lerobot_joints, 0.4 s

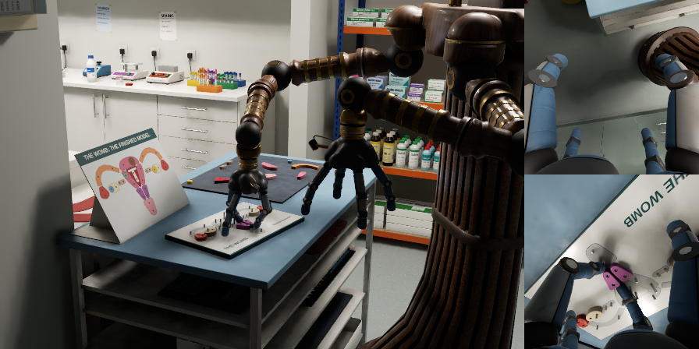R joints 24 82 -108 94 80 -73 115, 661 -24 35, 0 0 -100, 74 -67 0, 40, tips 0 -31 179, 125 0 172, -2 29 177, -130 0 170. L joints 86 77 -83 131 85 -103 132, 479 432 234, 0 0 -100, -2 -100 0, 195, tips 0 110 179, 110 0 179, 0 -110 179, -110 0 179. Torso joints 402. Base. Camera 964 1904 774, -17 -94 -29, -98 17 1
{"right_j1.pos": 24.4, "right_j2.pos": 82.4, "right_j3.pos": -107.8, "right_j4.pos": 94.2, "right_j5.pos": 80.2, "right_j6.pos": -73.0, "right_j7.pos": 115.0, "right_grip.pos": 21, "right_thumb_x.pos": 0.0, "right_thumb_y.pos": -30.8, "right_thumb_z.pos": 178.7, "right_index_x.pos": 125.4, "right_index_y.pos": 0.0, "right_index_z.pos": 171.9, "right_middle_x.pos": -1.7, "right_middle_y.pos": 29.1, "right_middle_z.pos": 177.4, "right_ring_x.pos": -130.3, "right_ring_y.pos": 0.0, "right_ring_z.pos": 170.2, "left_j1.pos": 86.0, "left_j2.pos": 77.4, "left_j3.pos": -83.0, "left_j4.pos": 130.5, "left_j5.pos": 84.5, "left_j6.pos": -103.3, "left_j7.pos": 132.1, "left_grip.pos": 100, "left_thumb_x.pos": 0.0, "left_thumb_y.pos": 109.7, "left_thumb_z.pos": 178.8, "left_index_x.pos": 109.8, "left_index_y.pos": 0.0, "left_index_z.pos": 178.8, "left_middle_x.pos": 0.0, "left_middle_y.pos": -109.7, "left_middle_z.pos": 178.8, "left_ring_x.pos": -109.8, "left_ring_y.pos": 0.0, "left_ring_z.pos": 178.8, "t1.pos": 401.8, "forward.pos": 0.0, "left.pos": 0.0, "turn_left.pos": 0.0}

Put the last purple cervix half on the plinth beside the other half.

{"right_j1.pos": 25.4, "right_j2.pos": 83.7, "right_j3.pos": -106.0, "right_j4.pos": 96.1, "right_j5.pos": 81.5, "right_j6.pos": -74.8, "right_j7.pos": 115.1, "right_grip.pos": 18, "right_thumb_x.pos": 0.0, "right_thumb_y.pos": -26.3, "right_thumb_z.pos": 176.8, "right_index_x.pos": 145.4, "right_index_y.pos": 0.0, "right_index_z.pos": 157.9, "right_middle_x.pos": -0.2, "right_middle_y.pos": 26.4, "right_middle_z.pos": 176.0, "right_ring_x.pos": -145.3, "right_ring_y.pos": 0.0, "right_ring_z.pos": 158.2, "left_j1.pos": 86.0, "left_j2.pos": 77.4, "left_j3.pos": -83.0, "left_j4.pos": 130.6, "left_j5.pos": 84.5, "left_j6.pos": -103.3, "left_j7.pos": 132.2, "left_grip.pos": 100, "left_thumb_x.pos": 0.0, "left_thumb_y.pos": 109.7, "left_thumb_z.pos": 178.8, "left_index_x.pos": 109.8, "left_index_y.pos": 0.0, "left_index_z.pos": 178.8, "left_middle_x.pos": 0.0, "left_middle_y.pos": -109.7, "left_middle_z.pos": 178.8, "left_ring_x.pos": -109.8, "left_ring_y.pos": 0.0, "left_ring_z.pos": 178.8, "t1.pos": 401.8, "forward.pos": 0.0, "left.pos": 0.0, "turn_left.pos": 0.0}
